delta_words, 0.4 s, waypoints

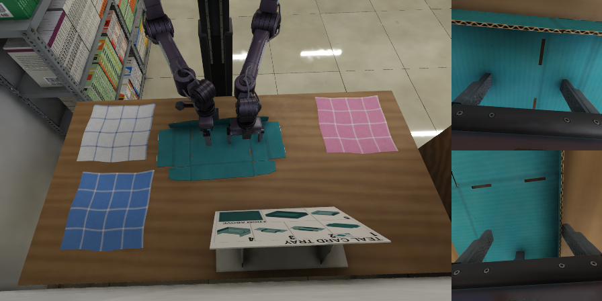R -86 805 519, 0 100 -3, -5 3 100, 110. L 57 856 503, 0 100 -1, 100 0 6, 110. Base. Camera 871, -2 88 47, 100 2 0

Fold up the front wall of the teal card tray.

R down 5 near 14 tipaway 0 L down 12 away 4 tipaway 1 cw 1 B500500500
